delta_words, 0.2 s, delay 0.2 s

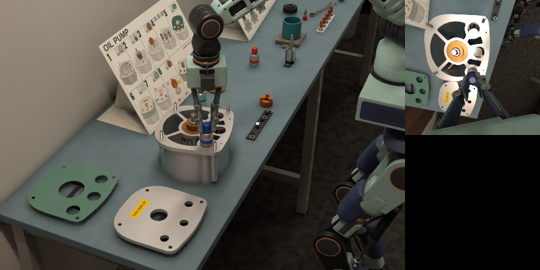R 0 916 1312, 0 100 0, 100 0 6, 19. Base. Camera 1101, -1 59 81, 100 1 0

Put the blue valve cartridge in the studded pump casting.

R down 8 close 9 B500500500
